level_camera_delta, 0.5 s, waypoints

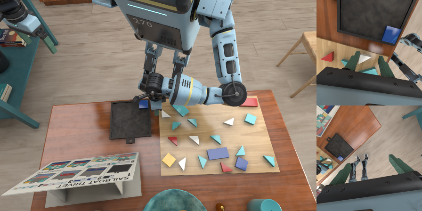R -450 510 516, 0 100 0, -91 0 41, 110. L -30 837 412, 0 100 -1, -9 1 100, 54. Camera 918, -2 89 45, 100 2 0

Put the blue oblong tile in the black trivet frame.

R500500500500500500500 L653500389500498499500
